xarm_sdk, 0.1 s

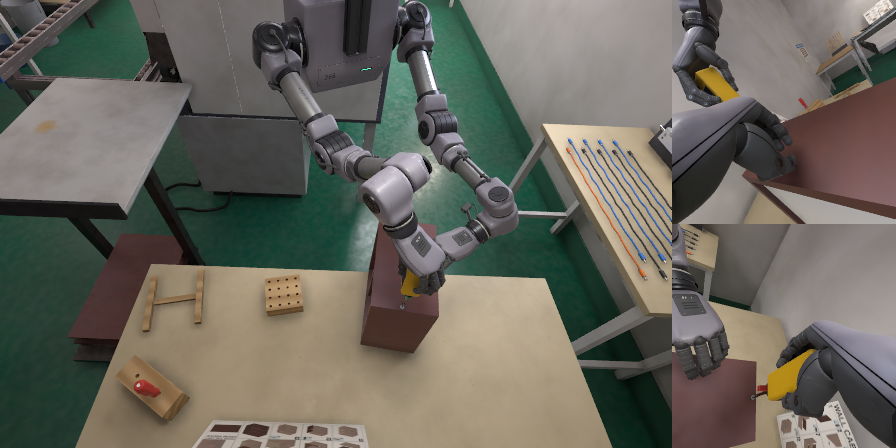R 719 -132 1216, 1 1 -100, 88 48 1, 32, tips -4 20 121, 22 63 123, 5 72 124, -14 79 122, -32 66 109. L 650 -25 1080, 2 -47 -88, -2 88 -47, 14, tips 16 -33 124, 22 -62 125, 5 -62 125, -12 -63 122, -32 -64 110. Base. Camera 970 -462 1855, -55 27 -79, 41 91 3
right.set_servo_cartesian([718.8, -131.8, 1215.8, 179.3, -0.5, 118.6])
right.set_gripper_position(283)
right.move_thumb(-4.4, 20.3, 120.6)
right.move_index(21.9, 62.9, 123.4)
right.move_middle(5.0, 71.7, 124.1)
right.move_ring(-13.7, 79.1, 121.5)
right.move_little(-32.0, 65.9, 109.0)
left.set_servo_cartesian([650.4, -24.7, 1079.6, -151.9, 0.4, -178.5])
left.set_gripper_position(128)
left.move_thumb(15.8, -32.9, 123.5)
left.move_index(21.8, -62.4, 125.3)
left.move_middle(5.0, -62.3, 125.5)
left.move_ring(-12.2, -63.0, 121.5)
left.move_little(-31.5, -63.7, 109.7)
base.move(0.0, 0.0, 0.0)

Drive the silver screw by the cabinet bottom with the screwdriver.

right.set_servo_cartesian([714.9, -134.0, 1201.9, 180.8, -0.6, 116.8])
right.set_gripper_position(140)
right.move_thumb(20.5, 78.3, 91.6)
right.move_index(19.9, 39.9, 113.3)
right.move_middle(5.0, 53.1, 117.8)
right.move_ring(-12.6, 70.1, 120.6)
right.move_little(-31.6, 65.8, 108.9)
left.set_servo_cartesian([645.7, -22.8, 1067.7, -152.1, 0.2, -178.5])
left.set_gripper_position(382)
left.move_thumb(9.8, -4.8, 125.4)
left.move_index(21.4, -62.3, 126.0)
left.move_middle(5.0, -62.4, 125.5)
left.move_ring(-12.6, -63.1, 121.6)
left.move_little(-31.2, -63.7, 109.7)
base.move(0.0, -0.2, 0.0)
